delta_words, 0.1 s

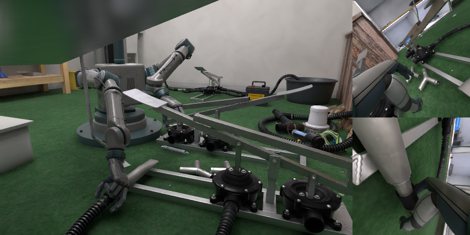R -230 463 673, -55 71 -44, 80 28 -54, 65, tips 15 8 122, 24 88 123, 6 88 123, -9 32 78, -18 33 70. L -12 302 1026, 10 98 -20, -80 19 57, 60, tips 15 -10 122, 24 -85 123, 6 -85 123, -9 -31 79, -18 -32 70. Camera 495, 0 26 97, 100 0 0

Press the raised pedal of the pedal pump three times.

R right 0 open 1t500500500i500500500m500500500r500500500l500500501 L right 1 near 1 tipaway 0 open 1t500500500i500500500m500500501r500501499l500499500
